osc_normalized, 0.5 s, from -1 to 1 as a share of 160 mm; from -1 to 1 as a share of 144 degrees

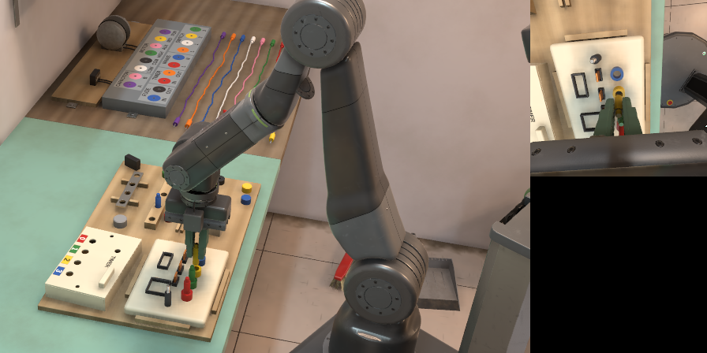R 418 65 90, -1 0 -100, -86 -50 1, 10. Base. Camera -423 990 1107, 50 -66 -56, -76 -64 8

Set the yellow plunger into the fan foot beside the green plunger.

[-0.002, -0.004, -0.086, 0.000, 0.000, 0.000, 0.99, 0.000, 0.000, 0.000]
